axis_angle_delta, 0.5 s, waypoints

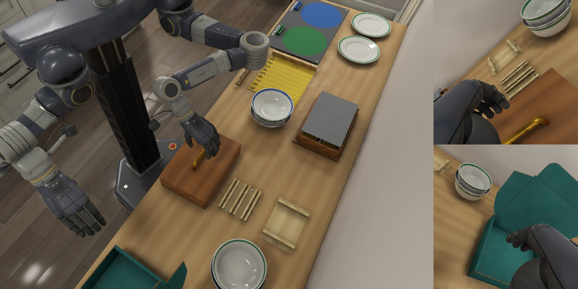R 377 -403 1127, 0 0 -100, 100 0 0, 96, tips 15 -12 123, 21 106 124, 4 106 125, -13 107 122, -28 104 102. L 412 -37 1007, 0 1 -100, -99 -15 0, 58, tips 15 -10 124, 21 -83 125, 4 -84 126, -12 -83 122, -28 -86 109. Base. Camera 812 -398 1877, -36 40 -84, 74 67 0

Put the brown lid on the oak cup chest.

right position: 0.0 0.2 0.1; rotation: -0.85 -0.41 0.34 0.1
left position: -0.2 -0.4 0.0; rotation: -0.96 0.23 -0.15 0.2; gripper: 5.1; thumb: 0.0 -0.5 0.0; index: 0.0 0.4 0.0; middle: 0.0 0.3 0.0; ring: 0.0 0.2 0.0; little: 0.0 0.5 0.0
base: 0.0 0.0 0.0
